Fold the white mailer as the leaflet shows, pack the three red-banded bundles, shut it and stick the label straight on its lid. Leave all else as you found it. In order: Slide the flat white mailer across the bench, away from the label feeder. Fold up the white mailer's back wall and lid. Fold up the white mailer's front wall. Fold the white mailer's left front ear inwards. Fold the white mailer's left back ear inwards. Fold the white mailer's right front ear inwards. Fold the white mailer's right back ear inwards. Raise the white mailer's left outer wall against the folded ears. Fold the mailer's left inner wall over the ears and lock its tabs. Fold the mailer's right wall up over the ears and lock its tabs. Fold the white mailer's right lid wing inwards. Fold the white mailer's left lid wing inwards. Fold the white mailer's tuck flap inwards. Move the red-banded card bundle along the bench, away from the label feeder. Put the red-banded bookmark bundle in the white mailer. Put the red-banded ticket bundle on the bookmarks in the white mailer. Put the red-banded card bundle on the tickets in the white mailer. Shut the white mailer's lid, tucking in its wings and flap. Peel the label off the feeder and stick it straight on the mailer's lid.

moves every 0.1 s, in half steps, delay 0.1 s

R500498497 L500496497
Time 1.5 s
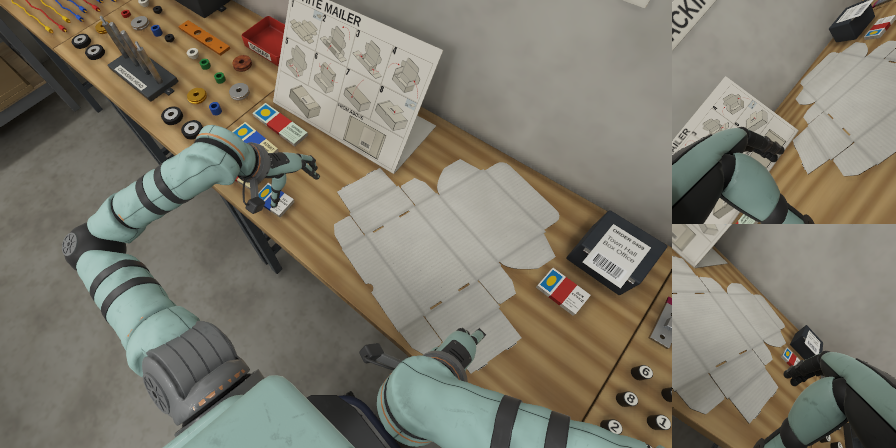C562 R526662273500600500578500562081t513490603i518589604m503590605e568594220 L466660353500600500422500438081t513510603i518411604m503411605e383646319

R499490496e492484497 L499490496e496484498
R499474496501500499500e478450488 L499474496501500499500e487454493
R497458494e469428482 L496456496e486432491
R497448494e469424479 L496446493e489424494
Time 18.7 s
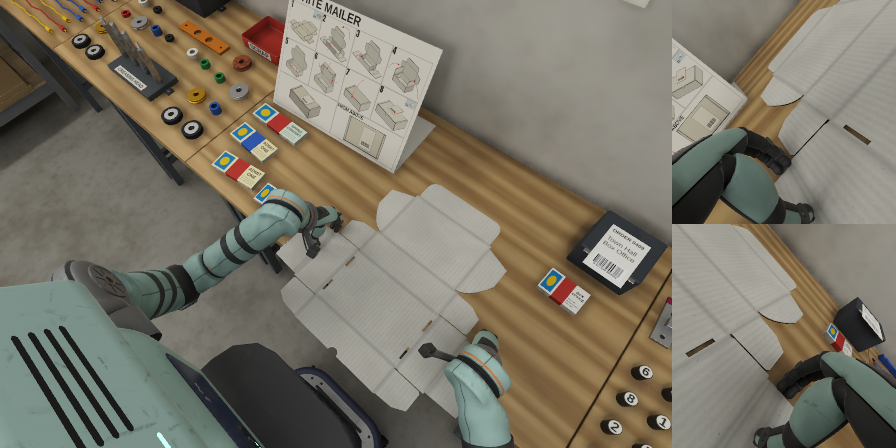C562 R546704280490599490570514570043t513511604i518567605m504568605e536679196 L477704348491599491430487430044t513489604i517433605m504432605e401689316

R506474506 L503478506499500501500
R511456511 L510458510m500500499
R508466509i500501499 L507466507i500499500
R501486501 L501486501
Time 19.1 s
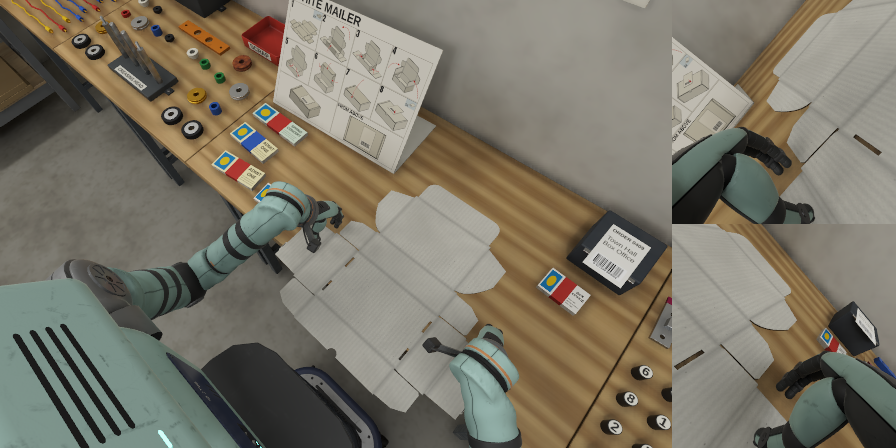C562 R547698281490599490570514570043t513511604i518567606m504568605e538678199 L478699350491599490430487430043t513489604i518434606m504433605e404689317

hold
Lm500500501
B499500500
B491501499
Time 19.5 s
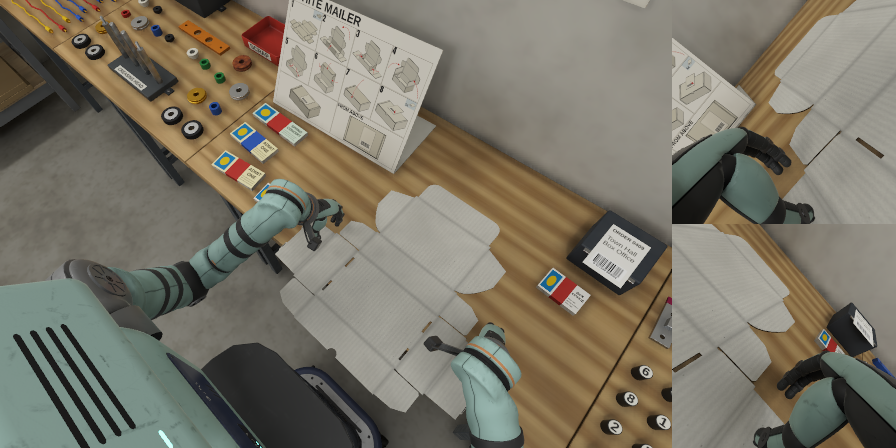C562 R547698281490599490570514570044t513511604i518568605m504568605e539677200 L478698350490599490430486430044t513489604i518433605m504432605e405689318

B479503498
B472504498
B477503498
hold
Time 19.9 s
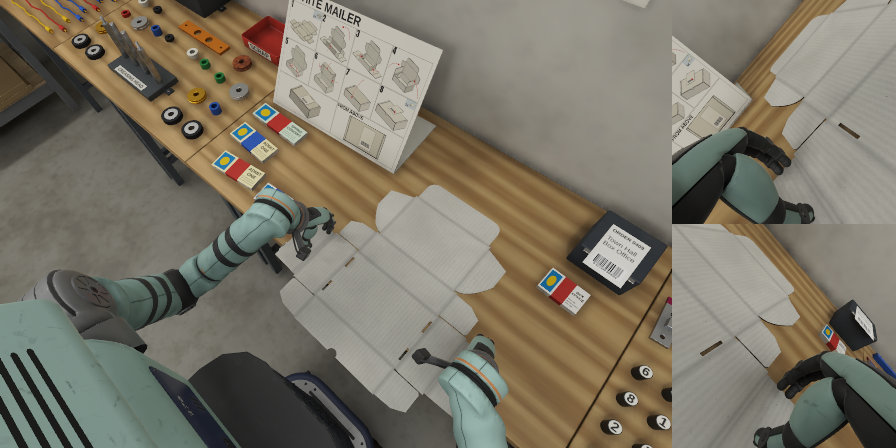C562 R540698275490599490570514570044t513511604i518568605m504568605e532677194 L471698344490599491430487430044t513489604i518433605m504432606e399689313

hold
hold
hold
hold
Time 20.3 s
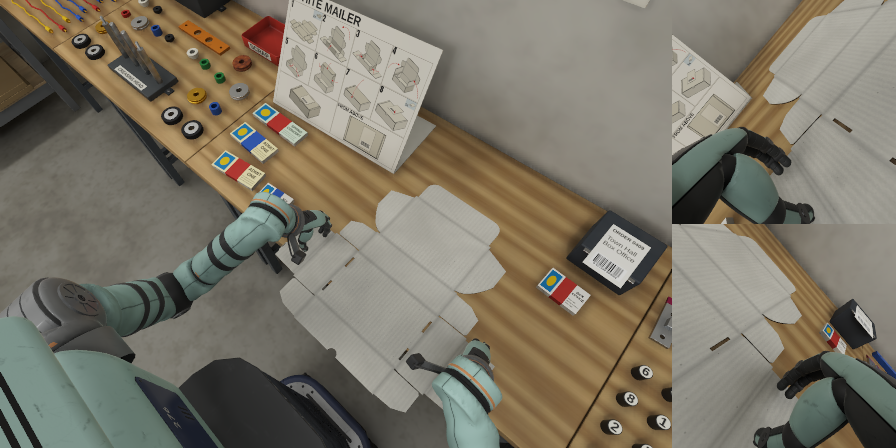C562 R540698275489599490570515570044t513511604i518568605m504568605e530677193 L471699344490599490430486430044t513489604i518433605m504432606e398689312

hold
hold
hold
hold
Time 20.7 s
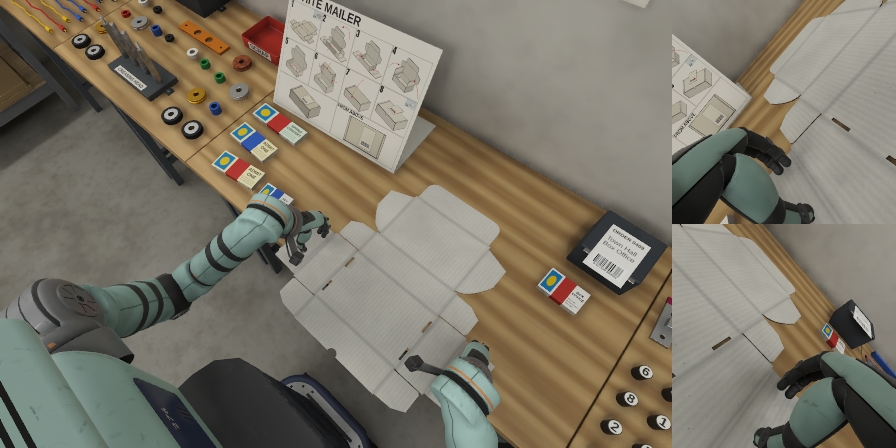C562 R539697274490599490570514570044t513511604i518568605m504568605e530677192 L470698343491599491430487430044t513489604i518433605m504432606e398689311

hold
R487494501513500507500t500497500i500502500m500502500 L507494513489498489500
R473492504527500513500 L513490524479498479500
R469492506531502514500t500498500 L516490530473498476500
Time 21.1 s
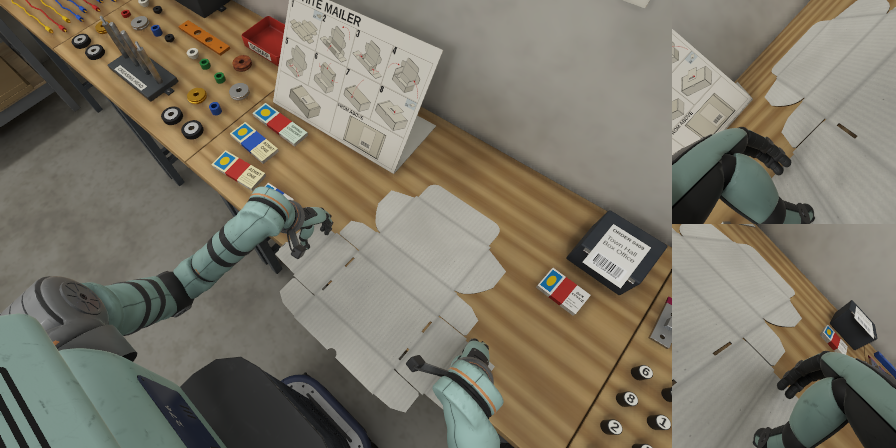C562 R538698275486599497570512571046t513510604i518569605m503569605e530678192 L472698345496599485430486430044t513489604i518433605m504432606e398689312

R472492506531502514500 L517490531473496476500
R473492507530500516500 L518490533475496475500
R472494506530500516500 L518492533475496475500
R472494506531500514500 L517492531475496475500
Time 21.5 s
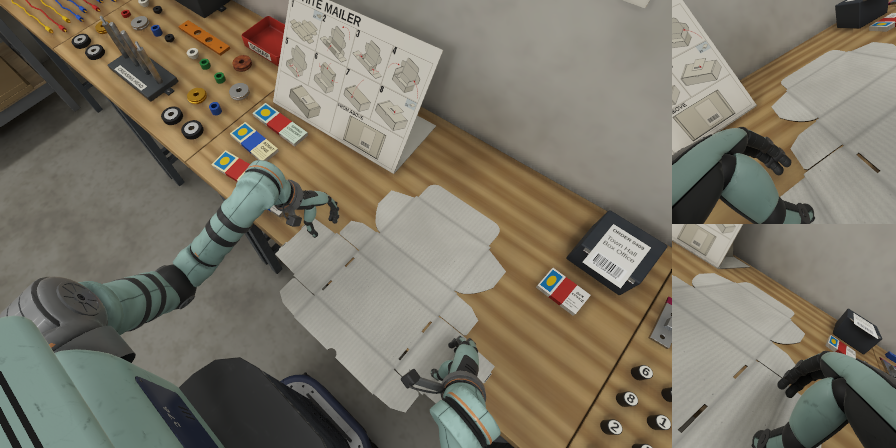C562 R531696278475595519569504572048t513509604i518570605m503570605e524681184 L477696352514593465429485432044t513489604i518433605m504432606e399687315

R472494506531500514500 L517490531476496476500
R472494506531502514500 L518492530476496476500
R470494507530502516500 L518492530475496475500
R472494508530500516500 L518492530475496475500
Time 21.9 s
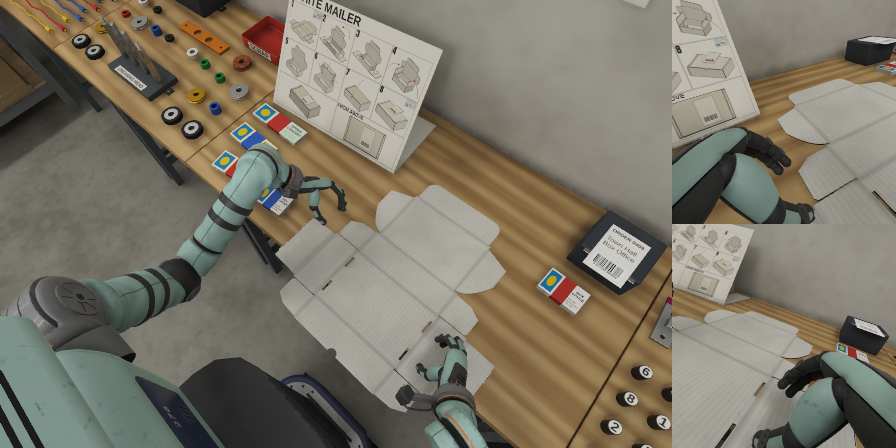C562 R525695280465585540570495571048t513509604i518570605m503570605e515685177 L482694358531580448427485433044t513489604i518433605m504432606e402685318

R472494508533500516500 L518494530476496476500e528492509
R469496508533502516500 L518494530476496476500e531490509
R469498508531502514500 L520494528475498475500
R469500511530500516500 L518496530475496475500
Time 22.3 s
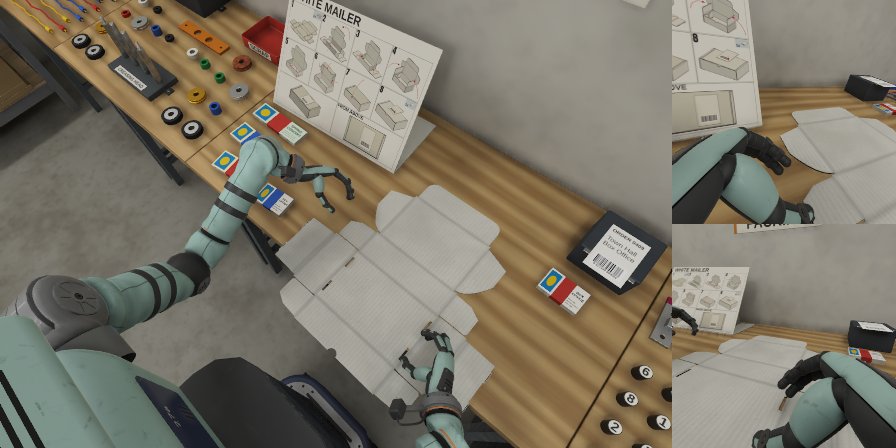C562 R518694283457569559572486568048t513509604i518570605m503570605e505688172 L487693365546561435426485434044t513489604i518433605m504432606e407683320

R466500514530500516500 L518500530475496477500
R459506521531500514500 L521504530475496477500
R452516528527500513500 L523510531476496476500
R446530540517500508500 L521536527483496483500
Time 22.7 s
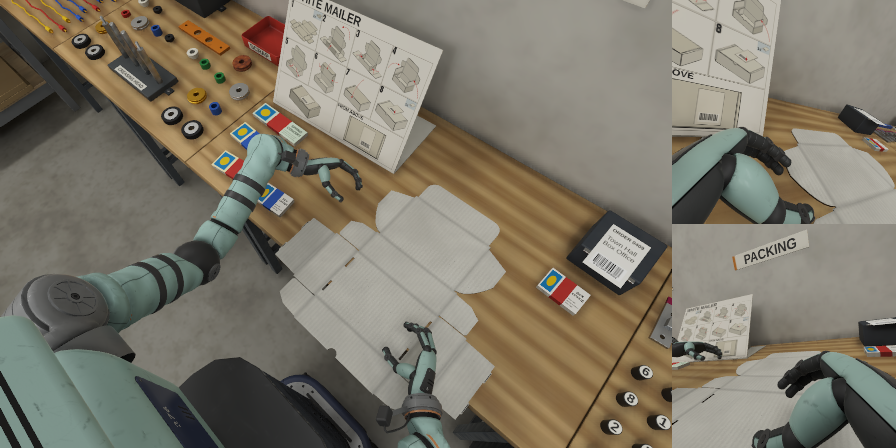C562 R510695288450549572573479565048t513509604i518570605m503570605e497690171 L492693372556537426425486436044t513489604i518433605m504432606e413679324

R446536548 L518558521490498490500
R465522532 L510542510
R486506508500500500500 L501514501
hold
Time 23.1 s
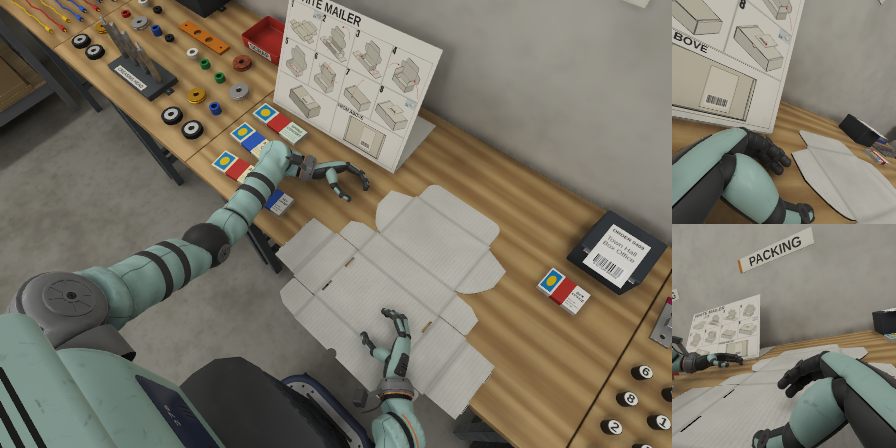C562 R501701296449544574574478563048t512509604i518570605m503570605e489693177 L495702376559527424424487436044t513489604i518433605m504432606e420672330

L499496496500500500500
hold
R501498499
hold
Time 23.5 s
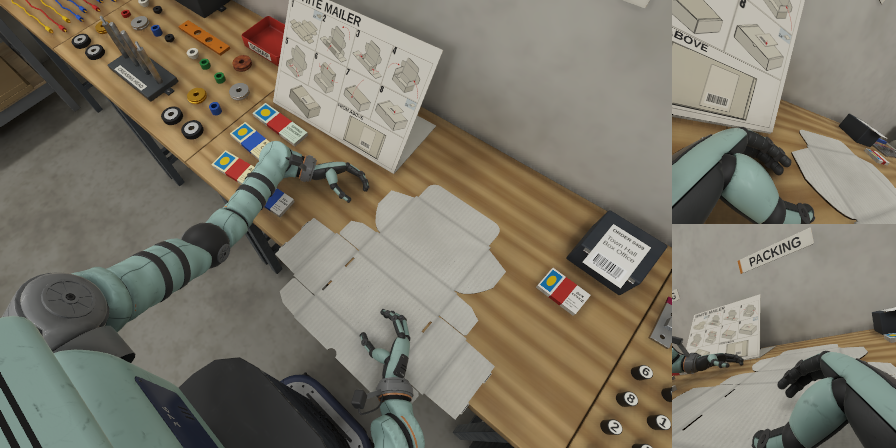C562 R501701295449544574574478563048t512509604i518570605m503570605e489693177 L495702376559527424424487436044t513489604i518433605m504432606e420672330

hold
R500498497
R501498496
hold
hold
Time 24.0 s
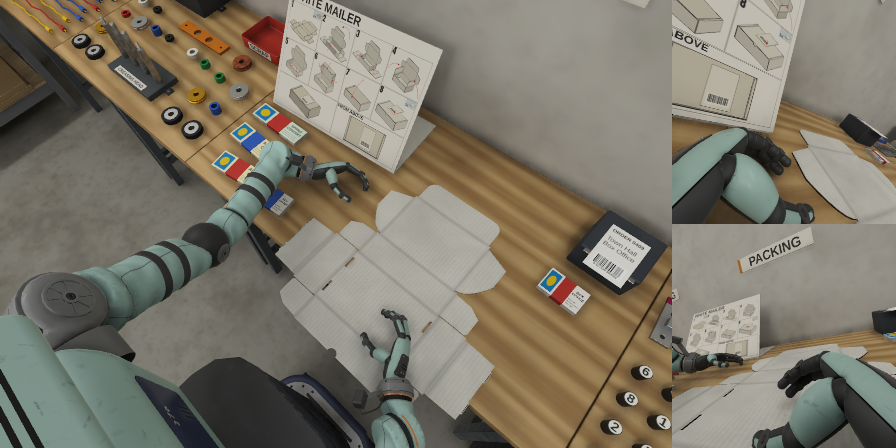C562 R502701295449544574574478563048t512509604i518570605m503570605e489693177 L495702376559527424424487436044t513489604i518433605m504432606e420672330

hold
R499510499504500496500
R497522497508500492500
R496516496516500484500
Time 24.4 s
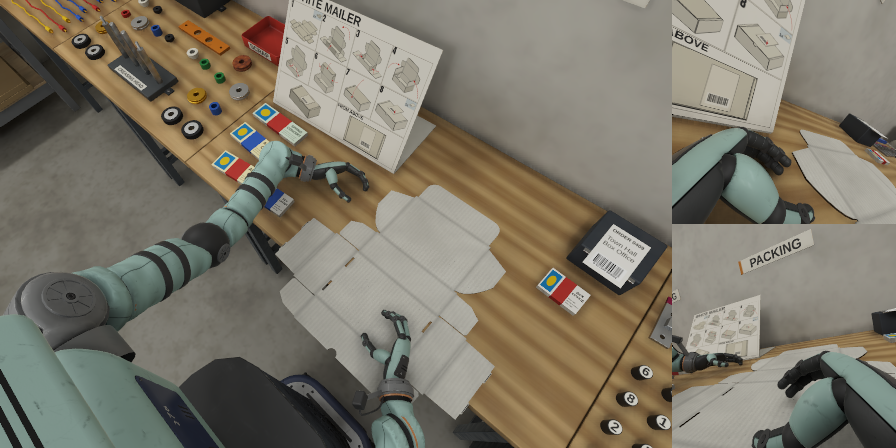C562 R502703295450543575574475563048t513509604i518570605m503570605e490693176 L495702376559527424424487436044t513489604i518433605m504432606e420672330

R496508496520500480500 L503496494
R496502496523500477500 L521496476
R496500496521500479500t498499500 L540498458
R497500494514500486500t497499500 L547498451
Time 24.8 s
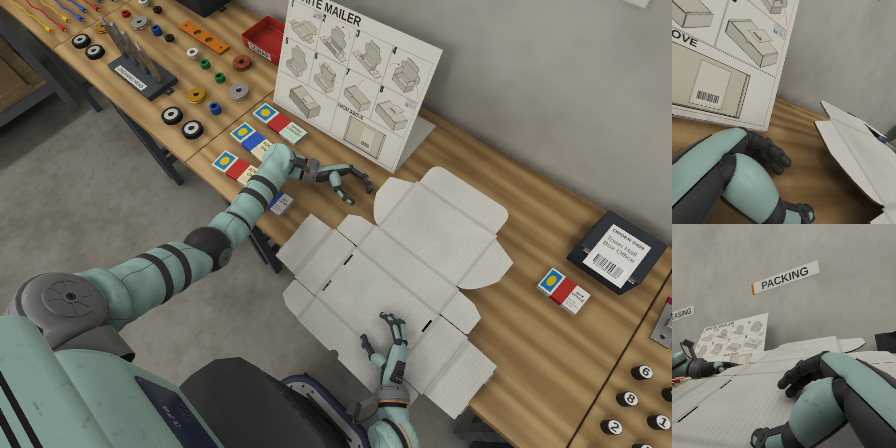C562 R501704295456538581569456558047t514509604i518570605m503570605e498691174 L498702372559527424424487436044t513489604i518433605m504432606e421673329

L548496449
R499498499 L548496449
Rt496499500 L547496451
Rt496498500 L548496452
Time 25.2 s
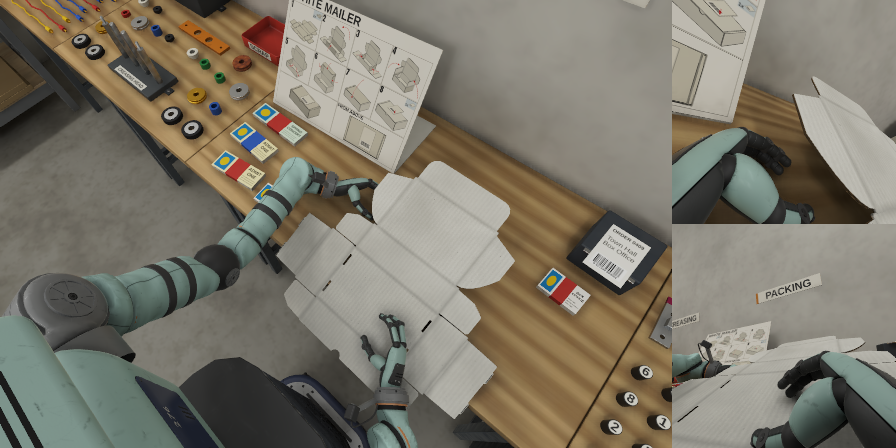C562 R501705294458537583567451556047t514509604i518570605m503570605e501690173 L509702362559528424424487436044t513489604i518433605m504432606e424677321

R500498500499500501500 L545496455
R501496501490500510500 L527496470
R503496503482500518500 L508496489
R503496503477500523500
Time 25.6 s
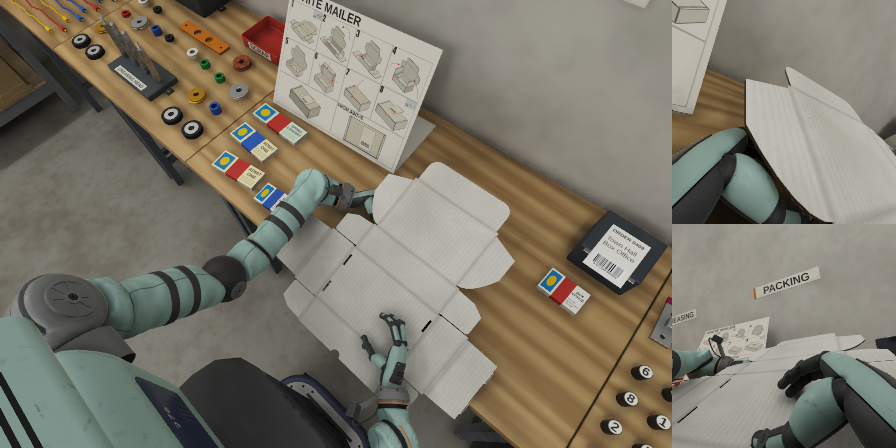C562 R501704295456539581569457558048t513509605i518570605m504570605e499691174 L517702354559528424424487436044t513489604i518433605m504432606e428679316

R501496504476500524500t497499500m499500501 L497498500500502500500
R503500503476500524500t500501500
R503502503477500525500t502501500
R503504503477500525500e472510525
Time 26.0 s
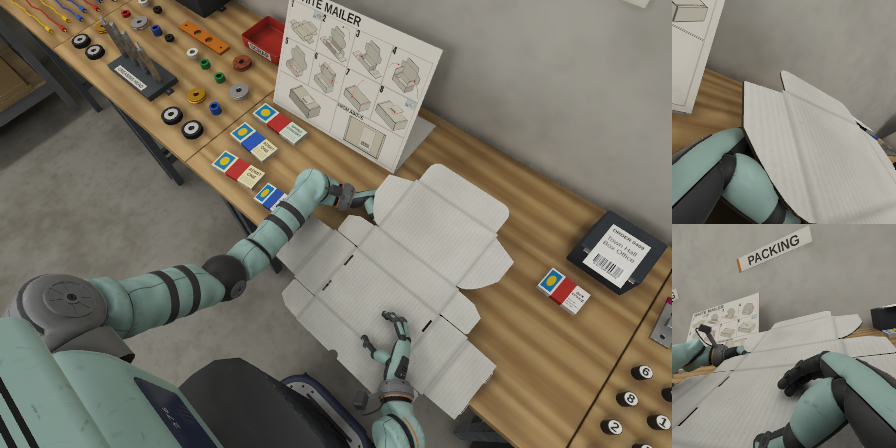C562 R502704295448543574575480564049t511508604i518570605m506570605e490693176 L517702354559527424424487437044t512489604i518433605m504432606e428678316

R503508503476500527500m498500501 L500498500501502499500
R501512504477500528500m497500501
R500514503479500527500m496500501e513502518 L500494497501502501500t501501501
R499514501483500517500m494500502e516500510 L494482492503508500500
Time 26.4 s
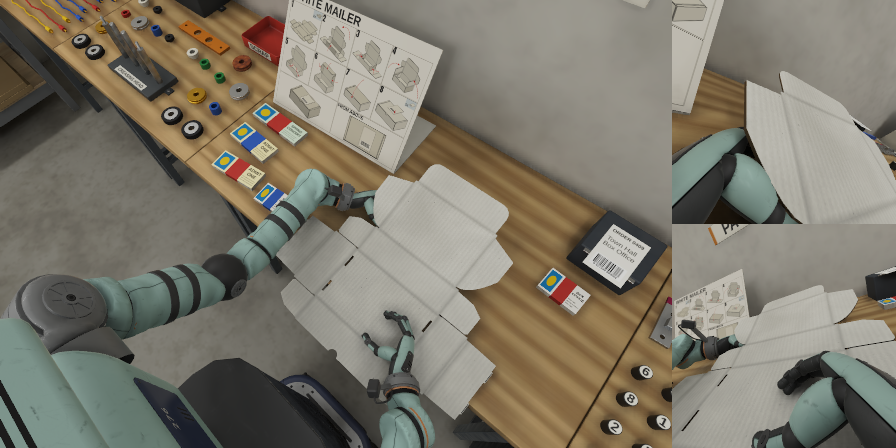C562 R503703295440542568576504565048t512509604i518569605m508570604e487695181 L517702354558527423423488437044t512489604i518433605m504432606e429678316

Rm493500502 L489472483506514497500
Rm492500502 L486470477507518496500t502501500e484504504
L484474473507520496500e477504511
Rm491501502 L482478470506520494500t503503500e475506511
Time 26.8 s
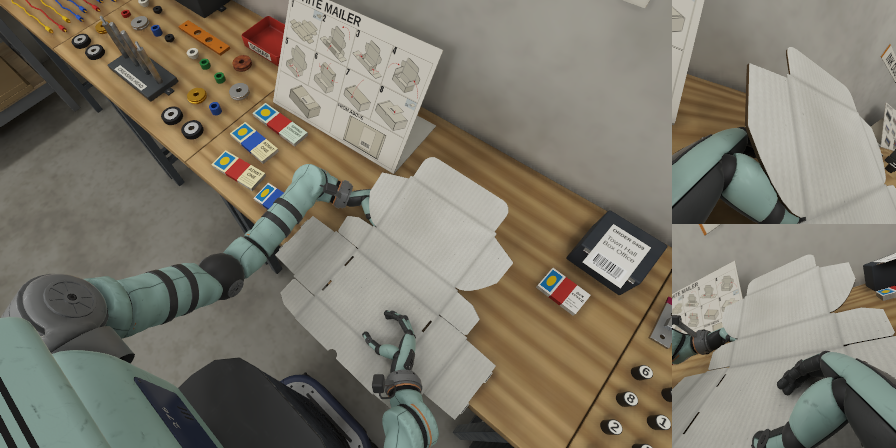C562 R503703296439542567576509564048t512509604i518569605m508569604e489695182 L514697350551529419416493446042t511487605i518433605m504432606e427679317

Rm491502502 L480480469506518494500e473506510
Rm491503502 L477482469508518494500t504503500e470506507
Rm491505502 L477486469510516493500t504503500e473510501
Rm491506502 L477488469511510494500t505504500
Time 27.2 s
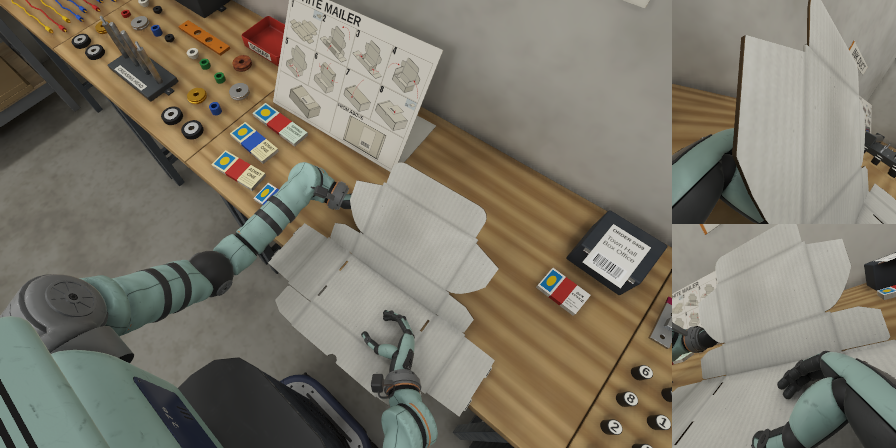C562 R502703296438542567576510564046t512509604i518569605m505565604e489695182 L509694344540532414409500457043t511488605i518433605m504432606e421680319

Rm491507502 L475490469514504494500e462522484
Rm490508502 L472492469517500494500e452522486
Rm490509502 L470496470517498494500
Rm489510502 L470504470517494494500t499506500
